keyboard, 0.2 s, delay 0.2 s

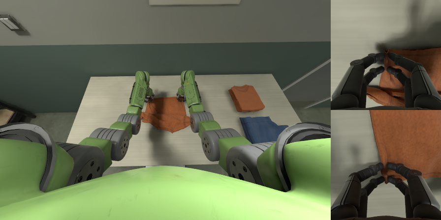R 140 774 495, 0 100 0, -100 0 1, 6, tips 18 -12 145, 18 10 144, -18 11 145, -18 -11 145. L -142 773 487, 0 100 0, 100 0 -1, 6, tips 18 13 145, 18 -10 144, -18 -10 145, -18 10 145. Base. Head 0 63. Camera 801, 0 89 45, 100 0 0

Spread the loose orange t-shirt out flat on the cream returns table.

R> d1 f1 w1 z22 thumb 0 -3 0 index 0 2 0 middle 0 2 0 ring 0 -2 0 L> a1 z23 thumb 0 3 0 index 0 -2 -1 middle 0 -2 0 ring 0 2 -1
